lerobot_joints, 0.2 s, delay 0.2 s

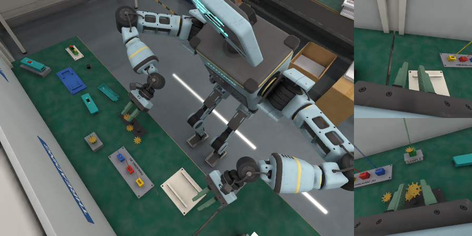R joints 136 42 -121 129 25 -74 -72, 563 -178 873, 83 0 -55, -1 -100 -1, 35. L joints 147 71 -123 124 40 -43 -113, 586 309 922, 81 -16 -57, -20 -98 0, 24. Torso joints 330. Base. Camera 768 334 1702, -38 -37 -85, -75 66 6
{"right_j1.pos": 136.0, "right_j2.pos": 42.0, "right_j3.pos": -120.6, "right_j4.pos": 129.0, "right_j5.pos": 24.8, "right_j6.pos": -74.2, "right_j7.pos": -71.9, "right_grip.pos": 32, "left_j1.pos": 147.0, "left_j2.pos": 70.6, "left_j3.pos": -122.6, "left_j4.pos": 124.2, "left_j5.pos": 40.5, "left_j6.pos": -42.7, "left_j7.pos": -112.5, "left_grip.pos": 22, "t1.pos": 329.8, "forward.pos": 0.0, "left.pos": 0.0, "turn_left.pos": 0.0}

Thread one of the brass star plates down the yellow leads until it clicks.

{"right_j1.pos": 136.5, "right_j2.pos": 27.4, "right_j3.pos": -112.5, "right_j4.pos": 119.8, "right_j5.pos": 35.5, "right_j6.pos": -78.4, "right_j7.pos": -72.6, "right_grip.pos": 23, "left_j1.pos": 147.0, "left_j2.pos": 70.7, "left_j3.pos": -122.6, "left_j4.pos": 124.2, "left_j5.pos": 40.5, "left_j6.pos": -42.6, "left_j7.pos": -112.5, "left_grip.pos": 22, "t1.pos": 329.8, "forward.pos": 0.0, "left.pos": 0.0, "turn_left.pos": 0.0}
